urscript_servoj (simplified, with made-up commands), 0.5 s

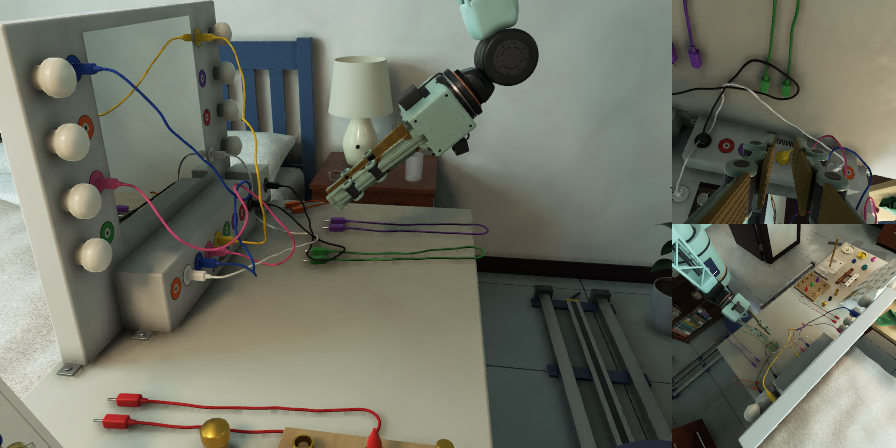R joints 8 63 140 -16 -72 -8, 737 -14 139, 75 16 -65, -21 98 0, 21. Torso joints 326. Camera 585 869 479, 17 -90 -41, -98 -17 -2
servoj([0.1450, 1.1012, 2.4380, -0.2796, -1.2487, -0.1445])
rq_move(224)
set_torso([0.326])

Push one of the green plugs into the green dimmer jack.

servoj([0.1683, 1.1555, 2.4218, -0.2999, -1.2890, -0.1675])
